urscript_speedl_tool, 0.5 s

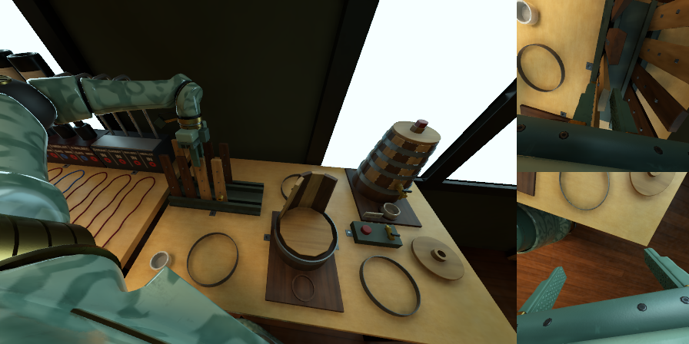R 457 305 6, 1 100 1, 91 -1 42, 110. L -200 382 433, -3 99 -16, 13 16 98, 22. Base. Head 29 45. Camera 594, 0 71 70, 100 0 0

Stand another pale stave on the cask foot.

speedl(in_tool([0.000, 0.000, 0.000, 0.00, 0.00, 0.00]), a=5) # right
rq_move(0) # right
speedl(in_tool([-0.001, 0.002, 0.023, 0.00, 0.00, 0.00]), a=5) # left
rq_move(255) # left
set_base([0.000, 0.000, 0.000])
set_head([0.00, 0.00])
